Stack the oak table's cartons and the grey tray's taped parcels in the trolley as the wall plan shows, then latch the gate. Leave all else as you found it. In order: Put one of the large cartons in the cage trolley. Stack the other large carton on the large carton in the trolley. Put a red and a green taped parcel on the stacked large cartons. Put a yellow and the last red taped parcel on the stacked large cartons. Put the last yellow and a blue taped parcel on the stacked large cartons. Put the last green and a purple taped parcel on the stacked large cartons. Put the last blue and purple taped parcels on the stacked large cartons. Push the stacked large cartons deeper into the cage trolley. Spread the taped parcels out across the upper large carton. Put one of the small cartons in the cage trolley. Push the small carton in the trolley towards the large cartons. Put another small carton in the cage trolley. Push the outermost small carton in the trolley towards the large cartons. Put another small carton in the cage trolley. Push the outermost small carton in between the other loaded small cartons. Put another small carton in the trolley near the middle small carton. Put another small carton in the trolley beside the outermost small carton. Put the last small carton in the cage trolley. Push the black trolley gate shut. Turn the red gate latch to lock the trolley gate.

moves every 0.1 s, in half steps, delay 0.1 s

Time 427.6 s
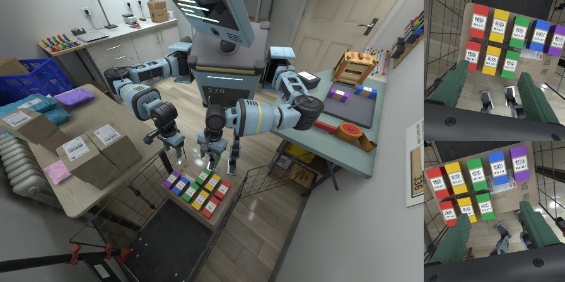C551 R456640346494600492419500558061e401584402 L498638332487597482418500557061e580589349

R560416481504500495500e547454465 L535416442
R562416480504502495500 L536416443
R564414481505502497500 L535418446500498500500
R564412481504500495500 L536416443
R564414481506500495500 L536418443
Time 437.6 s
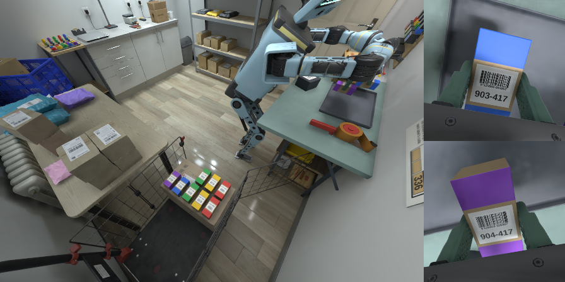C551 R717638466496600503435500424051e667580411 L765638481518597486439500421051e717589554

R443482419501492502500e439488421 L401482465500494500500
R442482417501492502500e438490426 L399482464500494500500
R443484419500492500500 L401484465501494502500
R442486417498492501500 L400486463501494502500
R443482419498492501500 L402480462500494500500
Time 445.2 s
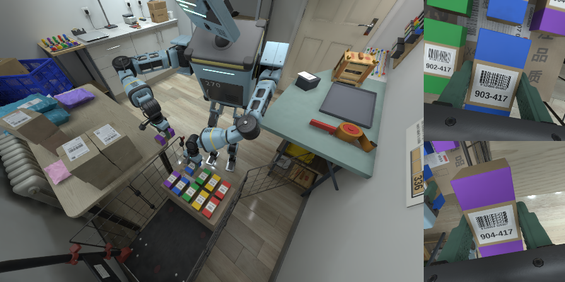C551 R429667395503600505418500558051e384593453 L467717366488597482418500558051e542629371

L500546500
L498532501
L500522500
L500514500501500502510
hold
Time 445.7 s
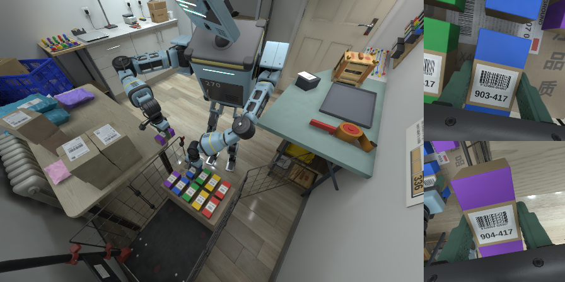C551 R429667395503600505418500558051e384593453 L467729366488597481418501558051e539636377

L500502500500500500500
hold
hold
hold
L500484500
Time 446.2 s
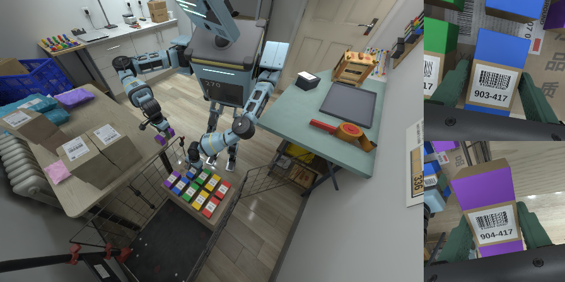C551 R429667395503600505418500558051e384593453 L467730366487597482418500558061e539636378

L502466499
L502444499
L503426501
L501410502
L500402500
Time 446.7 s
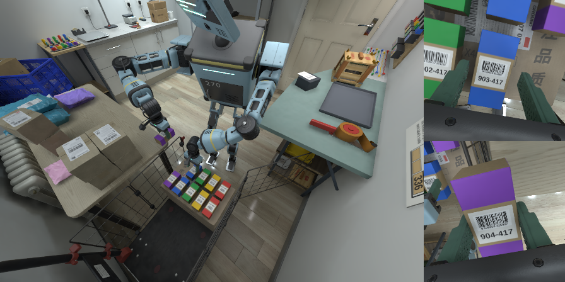C551 R429667395503600505418500558051e384593453 L467716366487597482418500558061e543630372

L498396501
L497396504
L499396503
R502500499 L500396500
R510500493 L506404495
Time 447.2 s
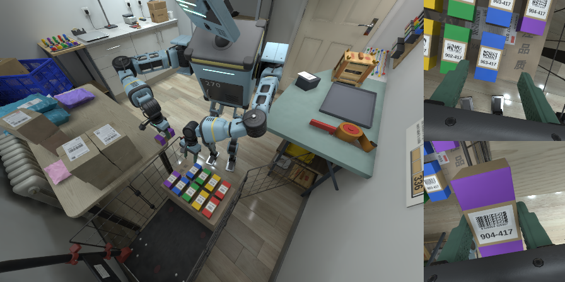C551 R429667395503600505418500558051e384593453 L467687367486597482418500558061e546615363

R521500485 L518416486
R544500468 L544438468
R568500452 L568460452
R580502446498500501500e548502422 L578476446
R578510446e553504423 L575480448
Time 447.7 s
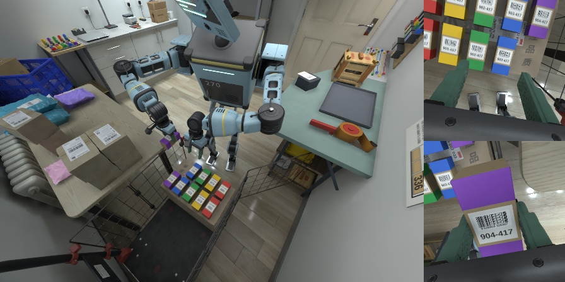C551 R441667387503600505418500558051e389595443 L478669359486597482418499558061e557603357

R556538460 L554484461
R529568478 L530492480
R511590490 L512496492499498498500
R501600497
R500604500e520552492
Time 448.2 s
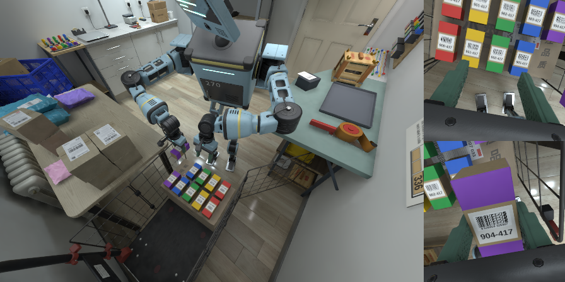C551 R452683379503600504418500558051e399602430 L488666352487597481418500557061e571600355

R500604500e524550490
R500604500e526556493
R500604500e529560494
R499592498e529552496
R500580500e529546496
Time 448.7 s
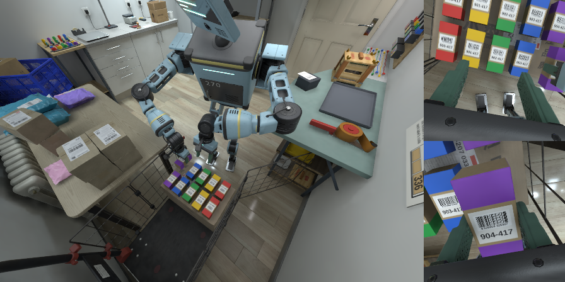C551 R452712379503600504418500558051e406618428 L488666352487597481418500557061e571600355

R500566500
R500558500
R500542500
R498528501
R500518500
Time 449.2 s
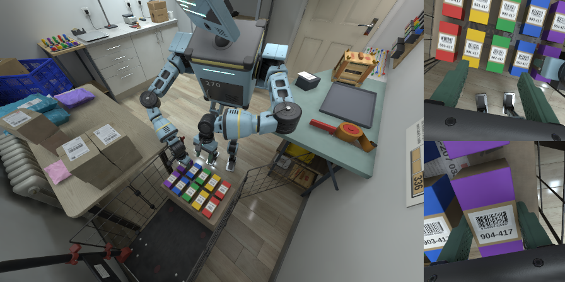C551 R451728379503600504418500558051e413629428 L488666352487597481418500557061e571600355

R502512499500500500510
hold
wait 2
R498500501
hold
hold
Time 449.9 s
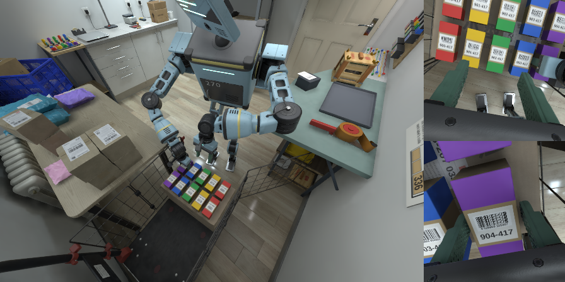C551 R451730378503600504418500558061e414630428 L488666352487597481418500557061e571600355

hold
R500490500
R501478502
R504462503 L496500500500502500500
R507452505499502503500e480466497 L489498501499504503500
R516458519497508508500 L472496503496510506500
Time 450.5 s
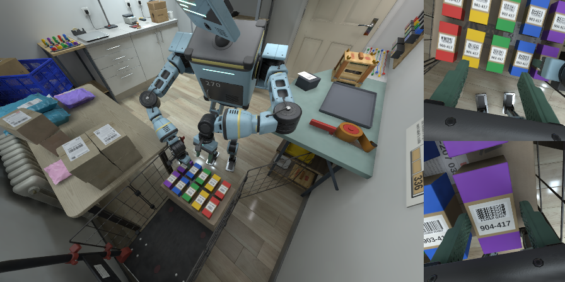C551 R452725379503600504418500558061e412628428 L488666352487597481418500557061e570600355

R530470536495514512500 L453494504492514511500
R542484551493520517500 L433492505489520514500
R549494560490524521500 L418490506487524518500
R553500565490524521500e526518489 L412490507485526519500
R552498561490524521509e535522484 L414490508485526519494
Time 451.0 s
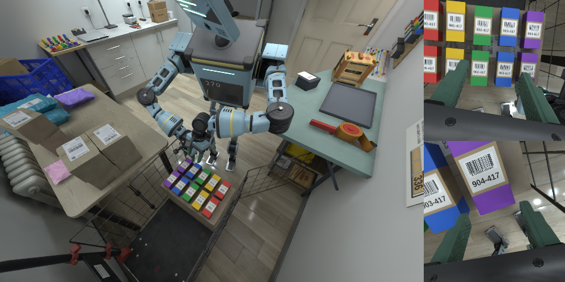C551 R461718390490599498428494569061e411625427 L473665353473594477428497570061e563601356

R543498554490526521500e539526484 L412490507485528519500
R536496544490526521526 L406490510486528521488
R522492529489526522500 L400490511486526521500
R513492520490526521518 L398492512488526520489
R508492516492524520500 L404492511487526518500
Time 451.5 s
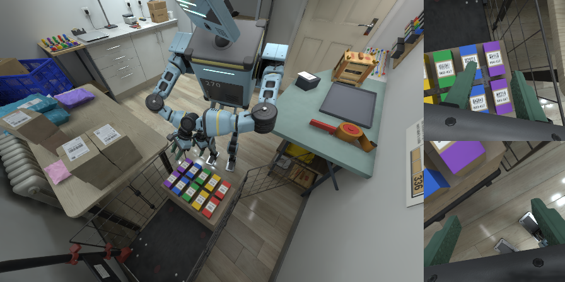C551 R471717403467594492451490586094e423633423 L445662355449582475451497587036e546604361

R506492512491520518507 L412492509489524517496
R505494509494516514500 L434496507491516514500
R504498507496510509500 L458498506493510508500
L480498501
R500500500499502503500 L495498498
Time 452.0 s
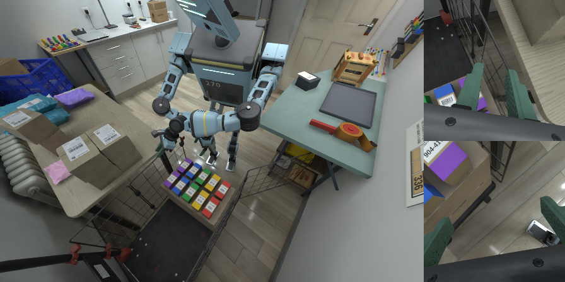C551 R473716406455589493465490593108e428636422 L427660357437574477466500594028e538606365

L500500500501500502500
hold
hold
B500500501
B502500507
